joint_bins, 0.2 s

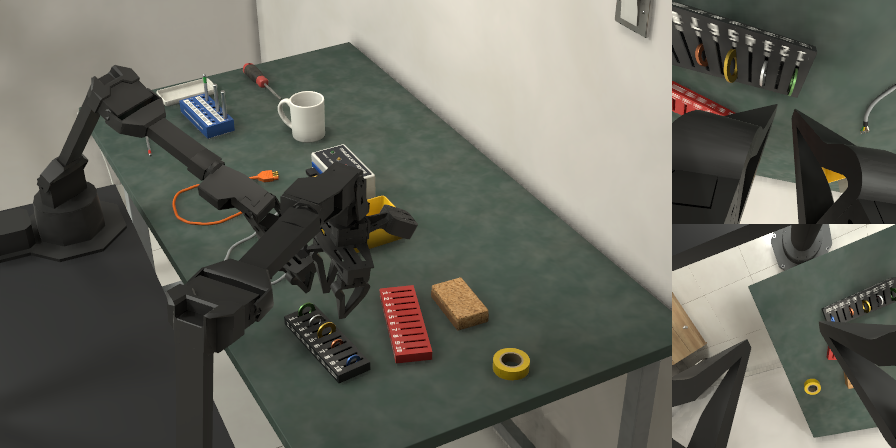R joints 39 11 78 3 96 40, 364 -212 264, -10 0 -99, 2 100 -1, 66. L joints 57 35 77 -21 60 75, 405 63 89, 35 4 -94, -16 99 -1, 16. Camera -90 -1452 1292, 29 78 -56, 93 -37 -4

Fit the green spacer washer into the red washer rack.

128 128 128 128 128 128 255 128 129 129 128 126 128 60
